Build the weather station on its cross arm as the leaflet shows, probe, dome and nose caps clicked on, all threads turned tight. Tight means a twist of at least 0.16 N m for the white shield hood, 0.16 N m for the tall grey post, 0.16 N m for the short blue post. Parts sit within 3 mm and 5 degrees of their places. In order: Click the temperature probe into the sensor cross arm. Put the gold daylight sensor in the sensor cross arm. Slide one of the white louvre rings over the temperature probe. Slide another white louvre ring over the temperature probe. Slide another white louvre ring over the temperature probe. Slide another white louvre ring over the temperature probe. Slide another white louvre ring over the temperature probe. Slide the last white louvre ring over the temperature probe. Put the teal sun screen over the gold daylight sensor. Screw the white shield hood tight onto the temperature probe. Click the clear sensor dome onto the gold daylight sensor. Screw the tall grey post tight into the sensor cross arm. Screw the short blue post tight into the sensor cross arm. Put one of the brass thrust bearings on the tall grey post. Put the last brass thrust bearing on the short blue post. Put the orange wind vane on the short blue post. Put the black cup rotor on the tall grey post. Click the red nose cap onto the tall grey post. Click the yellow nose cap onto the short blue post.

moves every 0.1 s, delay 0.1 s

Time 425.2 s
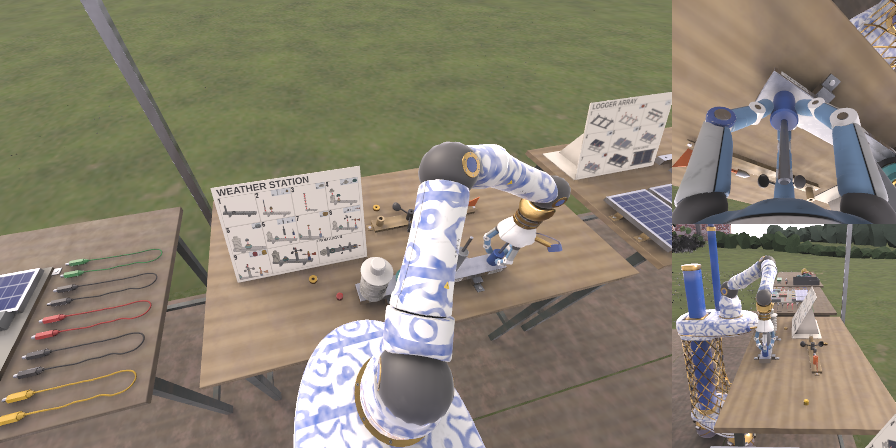C550 R615663362501600500406501466030t500477646i519512647m480512647e543570341 E486550

R500500499500475501500t500498499i502501499m500501499
R499500499499463501500t500494500i506503500m495504499
R500500500499455500500t500494501m494504500
R500500500500452500500m495503500
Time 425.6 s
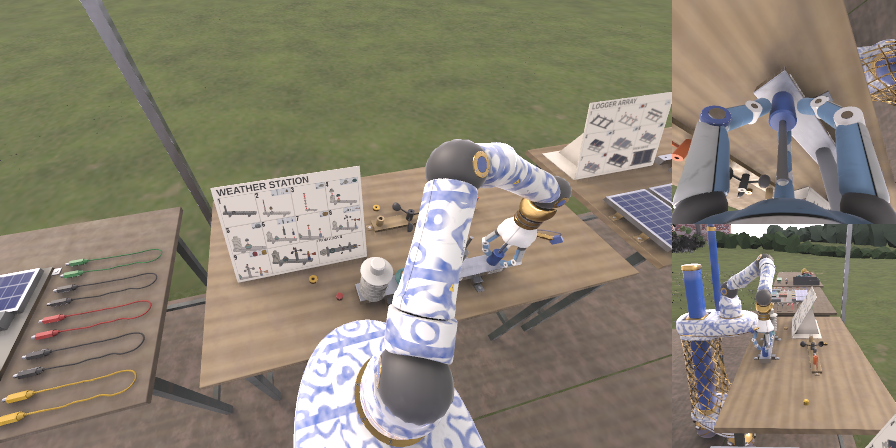C550 R615663361500600499436500424040t500472646i524514646m476515646e545567339 E486550

R500499500500451500500m498500500
R500499500500451501500
R500500500500452501500
R500500500500452500500
